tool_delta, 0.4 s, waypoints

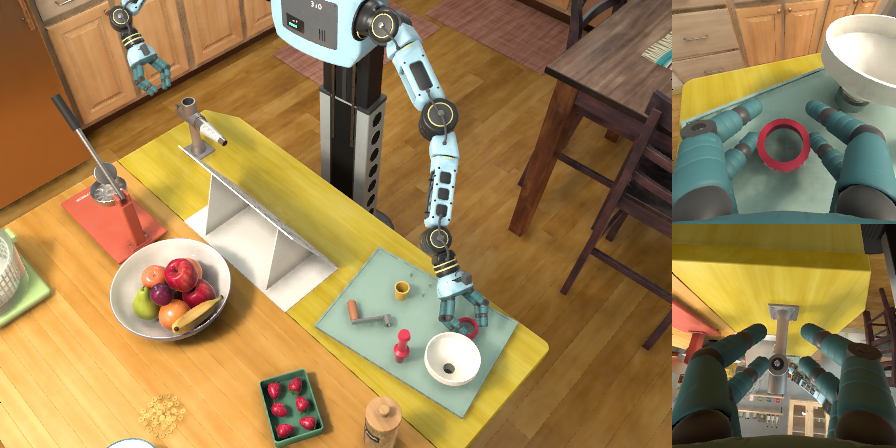R -531 1220 1537, 46 71 -54, 70 9 71, 30, tips 19 -23 131, 19 23 131, -19 23 131, -19 -23 131. L 333 1310 759, 37 51 -78, -90 -1 -43, 38, tips 18 27 131, 19 -27 131, -19 -32 132, -19 32 132. Base. Camera 1360, 1 77 63, 100 -1 0

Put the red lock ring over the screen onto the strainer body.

R500501500500500500501t500500500i500500500m500500500r500500500 L498536410495481493501t500500500i500500500m500517496r500483496 B500500500
